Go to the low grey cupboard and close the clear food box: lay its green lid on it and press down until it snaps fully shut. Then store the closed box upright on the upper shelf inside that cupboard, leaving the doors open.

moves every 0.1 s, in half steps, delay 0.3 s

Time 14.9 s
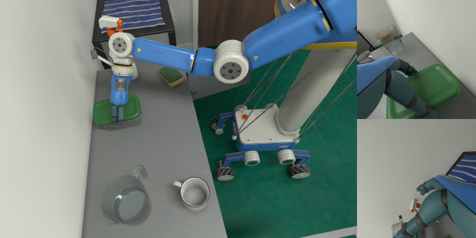C556 R489562462460503409413530539096t515488623i521606624m504606625e569623521 L435647359465593504485490598092t515510624i521402626m504403625e531610368

L505508504486500505500
L503508505486500505500
L504508502489500505500
L504508502491500504500
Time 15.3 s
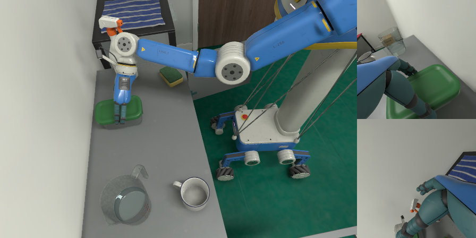C556 R489562462460503409413530539096t515488623i521606624m504606625e569623521 L436649360463593498485496599092t515510624i521402626m504403625e532611369

L504506499492500503500
L503502501t501486503m500509500
hold
hold
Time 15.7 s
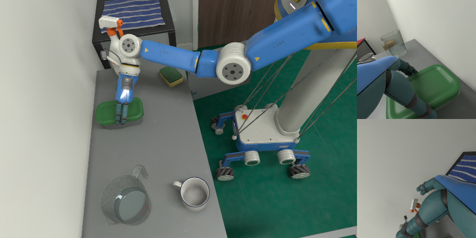C556 R489562462460503409413530539096t515488623i521606624m504606625e569623521 L436651360460591490485504599092t515510624i521402626m504403625e533613370

hold
Lt500490502i500505501m500507500
Lt500497501i500502500m500502500
Lt500501500i500499500m500499500
Lt500503499i500498500m500497500
Lt500504499i500498500m500495500
L502498499t500507496i500491497m500488498
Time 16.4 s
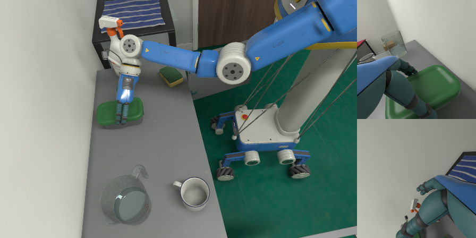C556 R489562462460503409413530539096t515488623i521606624m504606625e569623521 L436651360460591490485505599094t516511623i521402626m504402625e533613370

Lt500504498m500491498
Lt499500500m500494499
Lt499497501m500499500
hold
